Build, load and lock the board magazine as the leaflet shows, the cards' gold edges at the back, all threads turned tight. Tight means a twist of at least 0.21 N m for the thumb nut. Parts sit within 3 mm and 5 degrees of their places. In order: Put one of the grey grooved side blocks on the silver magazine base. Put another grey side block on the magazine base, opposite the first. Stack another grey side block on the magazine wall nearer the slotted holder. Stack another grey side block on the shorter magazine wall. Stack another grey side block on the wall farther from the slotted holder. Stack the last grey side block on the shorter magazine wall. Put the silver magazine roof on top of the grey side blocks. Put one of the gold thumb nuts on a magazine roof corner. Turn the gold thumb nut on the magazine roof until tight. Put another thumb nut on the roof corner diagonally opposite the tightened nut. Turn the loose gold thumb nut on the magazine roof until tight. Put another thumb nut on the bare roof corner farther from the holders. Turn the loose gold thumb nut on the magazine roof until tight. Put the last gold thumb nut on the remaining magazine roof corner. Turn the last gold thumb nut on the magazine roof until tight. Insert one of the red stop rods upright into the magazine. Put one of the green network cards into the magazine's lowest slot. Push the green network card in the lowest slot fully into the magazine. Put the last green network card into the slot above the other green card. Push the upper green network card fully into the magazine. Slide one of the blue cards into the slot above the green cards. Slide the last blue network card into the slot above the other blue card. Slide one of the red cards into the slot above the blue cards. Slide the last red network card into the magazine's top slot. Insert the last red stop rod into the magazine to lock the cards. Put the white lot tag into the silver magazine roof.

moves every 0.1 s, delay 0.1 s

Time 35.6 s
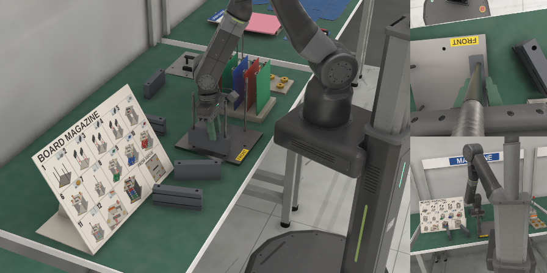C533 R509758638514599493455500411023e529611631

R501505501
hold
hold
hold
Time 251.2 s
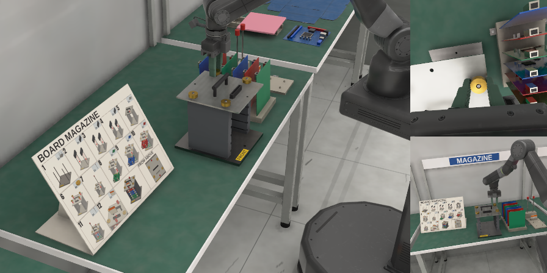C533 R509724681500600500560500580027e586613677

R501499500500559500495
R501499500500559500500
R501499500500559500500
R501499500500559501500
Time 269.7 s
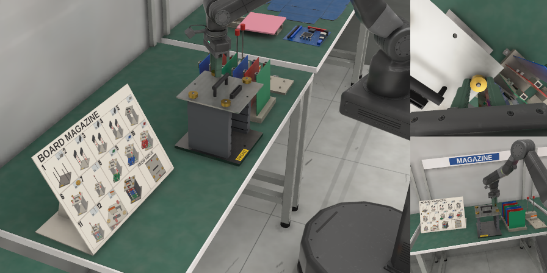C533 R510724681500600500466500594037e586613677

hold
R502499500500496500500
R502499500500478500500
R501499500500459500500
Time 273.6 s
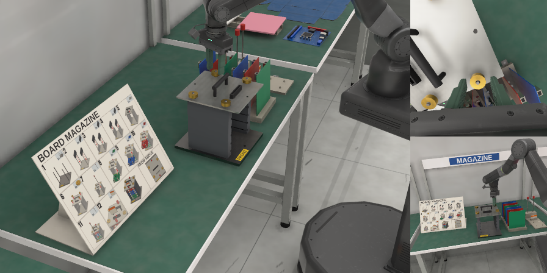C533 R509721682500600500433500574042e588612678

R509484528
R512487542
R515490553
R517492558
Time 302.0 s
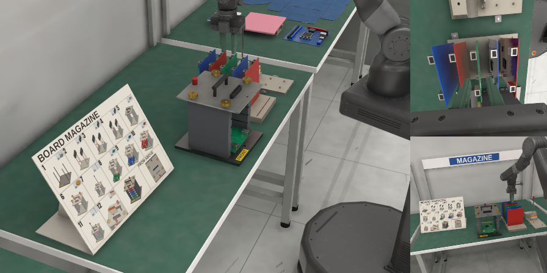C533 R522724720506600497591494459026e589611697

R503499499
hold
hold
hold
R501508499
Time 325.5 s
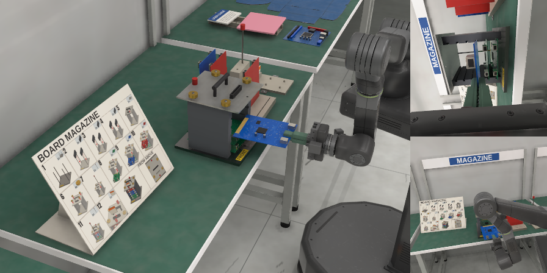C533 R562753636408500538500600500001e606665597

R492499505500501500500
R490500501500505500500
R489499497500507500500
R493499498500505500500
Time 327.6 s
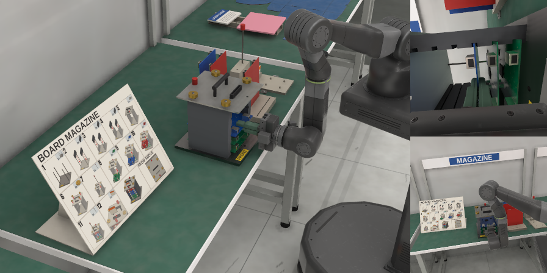C533 R526753651411500545500600500005e572663628

hold
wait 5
R502500500
hold
hold
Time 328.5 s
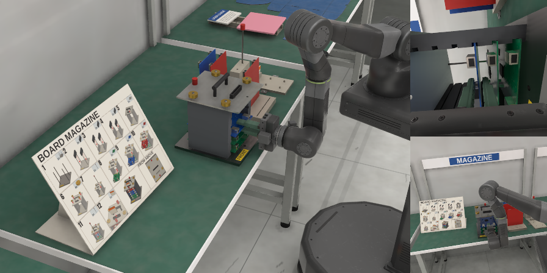C533 R527753650411500545500600500013e572663628

hold
R510499496
R520499492
R528495489501503500500
R532490490503507499513
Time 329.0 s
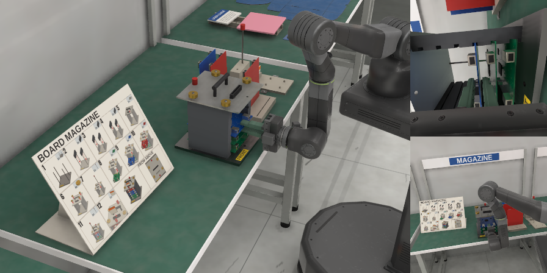C533 R531753649411500545500600500013e575663624

R533478498508515496500
R531465508512524492500
R527455516513531487500
R524451521511535482500
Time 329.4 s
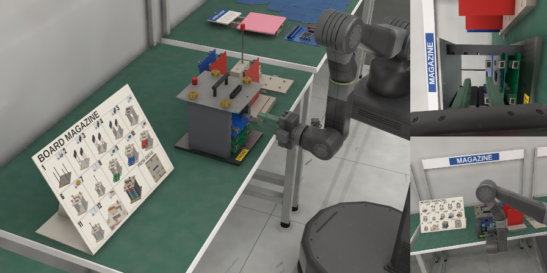C533 R545744648423499563508599511026e591654612

R520453526506537477500
R514456531500537474500
R504464537492535471500
R495472542485532469500
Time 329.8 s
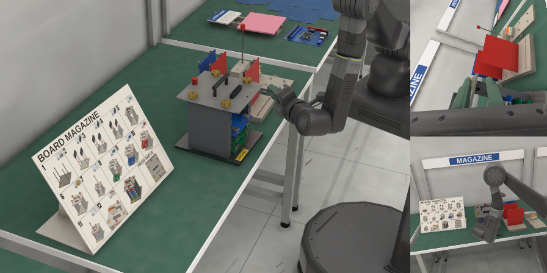C533 R553724658467510594545589506026e599633621

R487482546479526471500
R480490547474521475500
R474496546471515479500
R470501545469509484500
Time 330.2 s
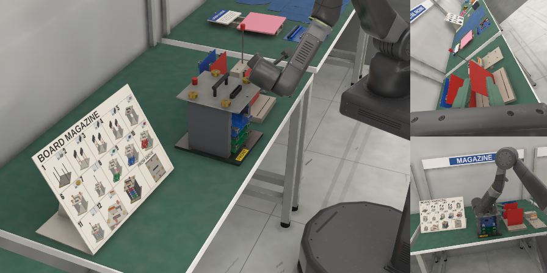C533 R548715677518543589572556458026e591619646

R468504544468505489500
R465506544467501493500
R463508544467497498500
R462509544468494502500
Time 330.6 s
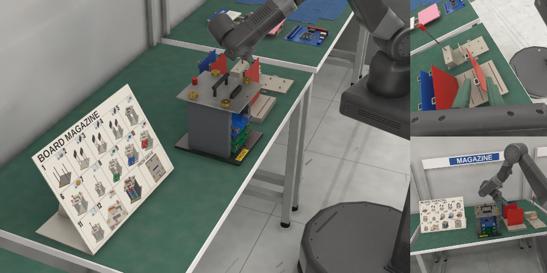C533 R533717697537574556574513434026e584617669

R461509543469491507500
R460508542471489510500
R463507540475488513500
R467506535479488514500
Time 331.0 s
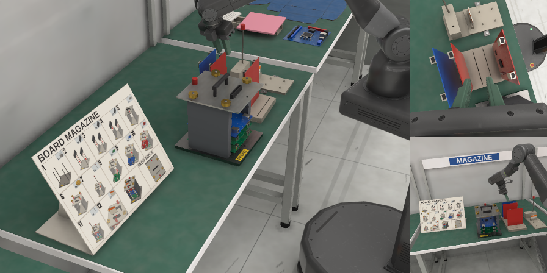C533 R515721716526595519582489443026e579619689

R475504526486490512500
R484504517492493509500
R493502507496497506500
hold
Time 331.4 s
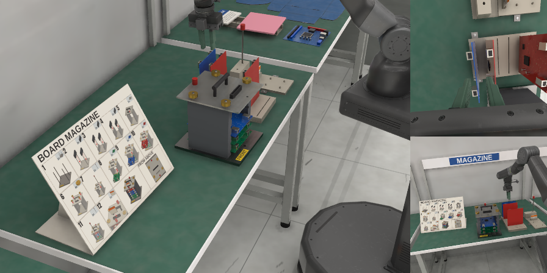C533 R503724729508600498591492458026e576623701

R502499500
hold
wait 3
R502499499
hold
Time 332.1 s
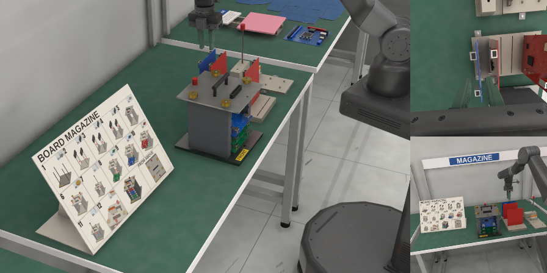C533 R503724729505600497591494459026e577623701

R502498500
hold
R502499500
R502501500
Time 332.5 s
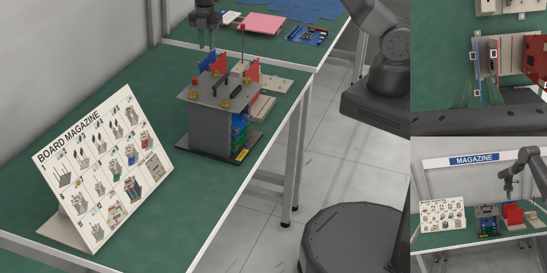C533 R503724729505600497591494459026e577622701

R502507500
R502515499
R502521499
R502523499
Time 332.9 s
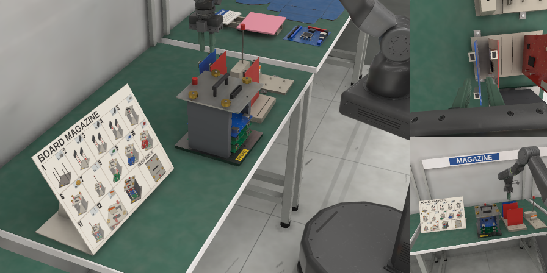C533 R503727729505600497591494459026e576624701

R502521500
R503517500
R503509500
hold
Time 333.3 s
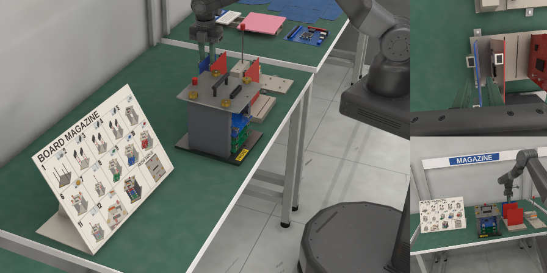C533 R504737728506600497591494459026e573627702

R501498500500500500500
R501499500500500500474
hold
hold
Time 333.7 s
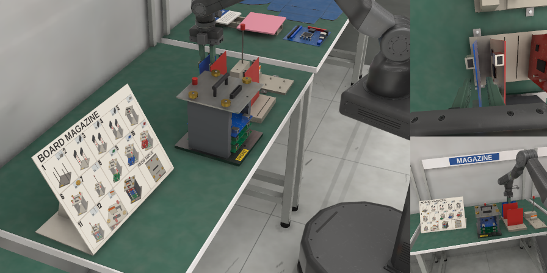C533 R504738728506600497591494459026e572628702

hold
hold
hold
hold
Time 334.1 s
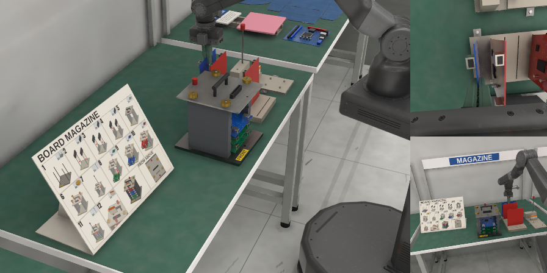C533 R504738728506600497591494459001e572628702

hold
R501488500
R500475501
R499460501
R499449502
R498441502
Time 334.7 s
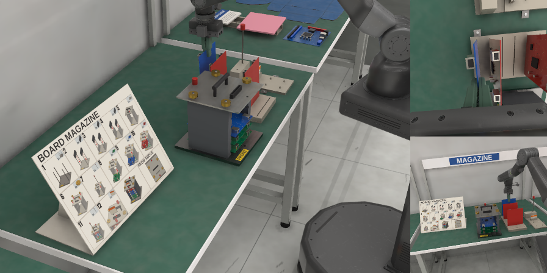C533 R503728728506600497591494459001e576624701

R498438502
R499439501
R501443499500500499500
R509451491501501498500
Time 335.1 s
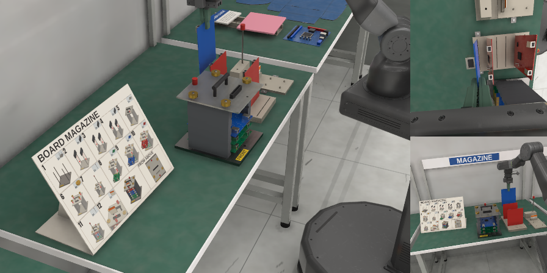C533 R502702729506600497591494459001e582617700

R519461481502502497500
R530473470503503496500
R539485462505504495500
R545495457506505495500
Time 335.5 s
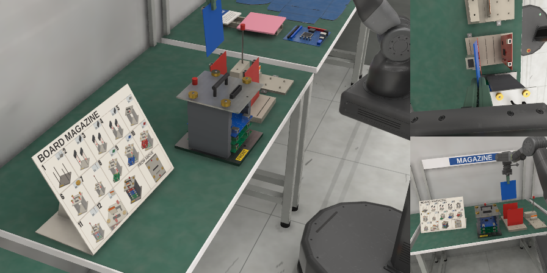C533 R509684721510600500589491456001e591609695

R547502454506505495500
R548508454506504494500
R548511455507505494500
R547514456509506493500
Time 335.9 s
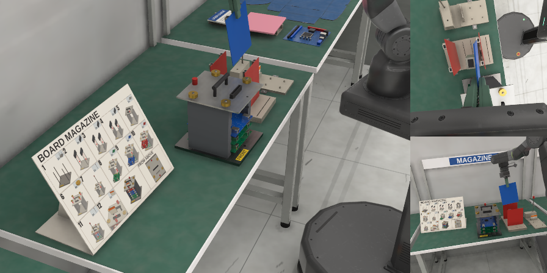C533 R529685701518598509585489449001e606600685

R546517456512507492500
R545520457517507492500
R543522459521508493500
R540524462526507495500
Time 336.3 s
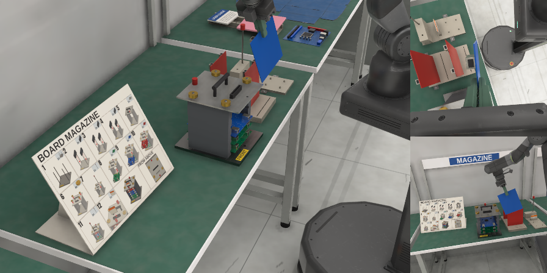C533 R549693682530592525578491438001e614597675

R537526464531505498500
R534528466535503503500
R530528468537499509500
R525529470537493516500
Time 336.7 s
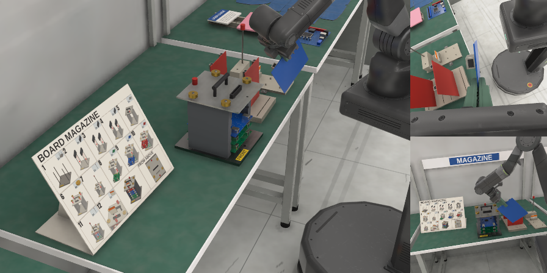C533 R566705665535571562573521435001e610603656

R521531471536486523500
R517533471531479530500
R513533471525472534500
R509534470516465535500
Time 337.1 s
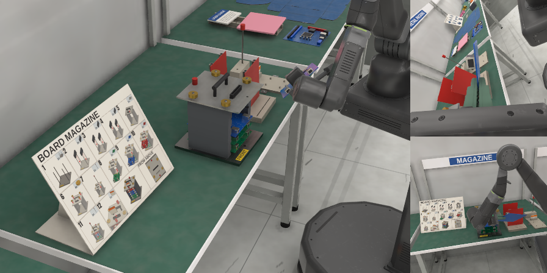C533 R575718652499533594565572475001e611620625

R505536468507459534500
R500536470498457530500
R495534472490457524500
R488529480487462516500
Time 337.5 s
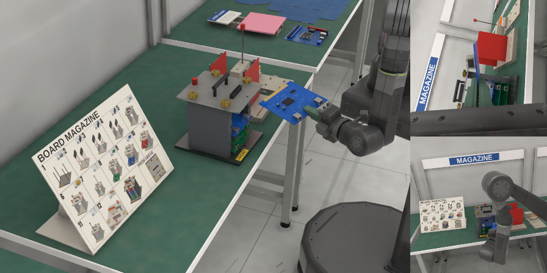C533 R577734637436503577521597514001e626643599

R482524490487470509500
R478516500491482503500
R479507506495492501500
R487501506
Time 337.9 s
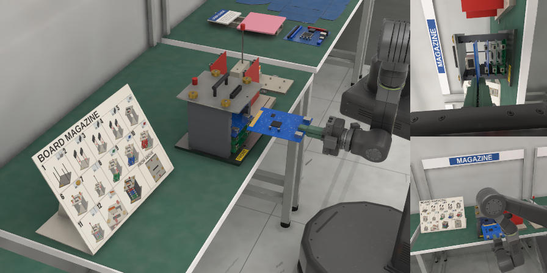C533 R571745631408500539501600502001e621656594

hold
hold
hold
hold
